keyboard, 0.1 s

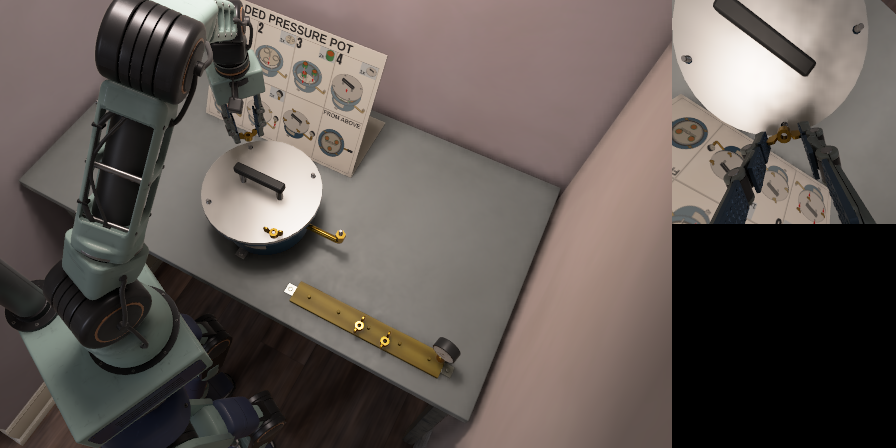R -185 891 708, 0 100 0, -92 0 -38, 39. Camera 1072, 0 88 48, 100 0 0

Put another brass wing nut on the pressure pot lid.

> f6 x9
